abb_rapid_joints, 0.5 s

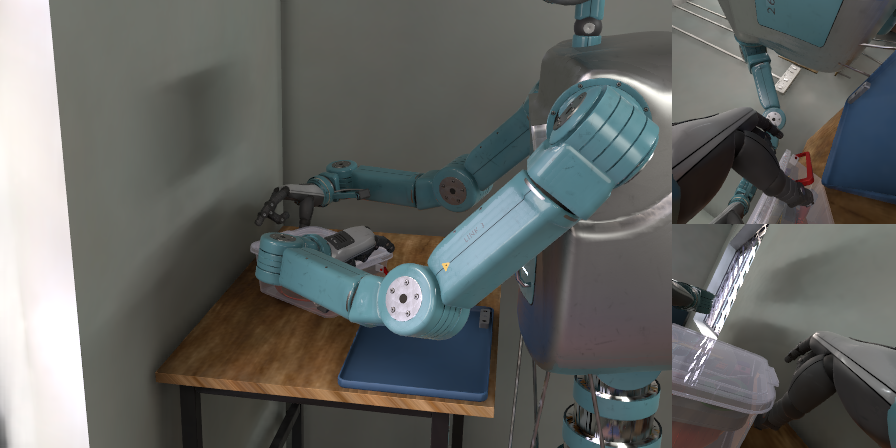R joints 45 21 13 50 89 -82 -70, 604 -271 86, 18 70 -69, 60 47 64, 60, tips 15 -4 124, 15 98 125, 6 44 74. L joints 47 -1 -40 63 103 -86 -106, 404 -116 87, -18 -70 -69, 60 48 -64, 60, tips 15 4 124, 15 -98 125, 6 -44 75. Torso joints 252. Base. Camera 192 1244 598, 19 -94 -30, -98 -20 1
T_ROB_R: MoveAbsJ [44.6,20.6,13.2,49.6,89.5,-81.9,-70.2], vmax, fine, tool0;
T_ROB_R: g_MoveTo 59.7;
T_ROB_R: Set_thumb [15.4,-4.0,124.5];
T_ROB_R: Set_index [14.9,97.7,125.0];
T_ROB_R: Set_middle [6.1,43.8,73.9];
T_ROB_L: MoveAbsJ [46.8,-0.9,-40.3,62.9,102.6,-85.7,-106.2], vmax, fine, tool0;
T_ROB_L: g_MoveTo 60.0;
T_ROB_L: Set_thumb [14.5,4.3,124.2];
T_ROB_L: Set_index [14.8,-97.6,125.3];
T_ROB_L: Set_middle [6.1,-43.8,74.6];
Set_torso [251.9];
Set_base [0.0,0.0,0.0];

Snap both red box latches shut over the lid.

T_ROB_R: MoveAbsJ [43.8,19.3,16.8,52.6,92.6,-80.8,-82.6], vmax, fine, tool0;
T_ROB_R: g_MoveTo 59.3;
T_ROB_R: Set_thumb [15.4,-4.4,124.2];
T_ROB_R: Set_index [15.0,98.1,124.9];
T_ROB_R: Set_middle [6.1,43.9,73.7];
T_ROB_L: MoveAbsJ [48.3,-0.7,-41.4,60.9,110.6,-88.2,-94.6], vmax, fine, tool0;
T_ROB_L: g_MoveTo 59.4;
T_ROB_L: Set_thumb [14.9,3.8,124.3];
T_ROB_L: Set_index [15.2,-98.1,125.3];
T_ROB_L: Set_middle [6.0,-43.0,74.0];
Set_base [-0.1,0.0,0.0];
